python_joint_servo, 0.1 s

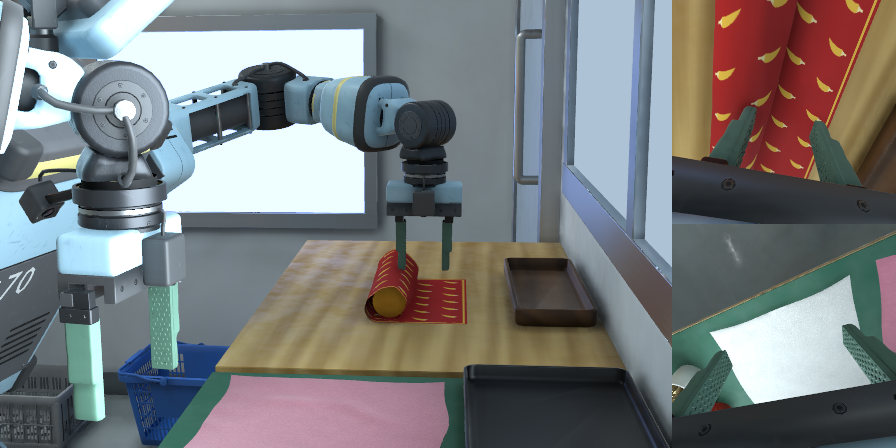R joints 11 124 26 116 118 -76 37, 439 -362 137, 0 0 -100, 0 100 0, 110. L joints -22 113 53 99 102 -83 -54, 501 441 60, -1 0 -100, 98 18 -1, 54. Torso joints 299. Base. Camera 813 -1035 391, -29 94 -18, 96 29 -1
right.servo_j([0.198, 2.160, 0.451, 2.027, 2.059, -1.333, 0.644])
right.gripper.move(0.110)
left.servo_j([-0.390, 1.965, 0.920, 1.721, 1.773, -1.452, -0.934])
left.gripper.move(0.054)
torso.move(0.299)
base.move(0.000, 0.000, 0.000)

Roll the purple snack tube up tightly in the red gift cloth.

right.servo_j([0.200, 2.158, 0.450, 2.027, 2.058, -1.334, 0.644])
left.servo_j([-0.378, 1.987, 0.926, 1.687, 1.791, -1.466, -0.948])
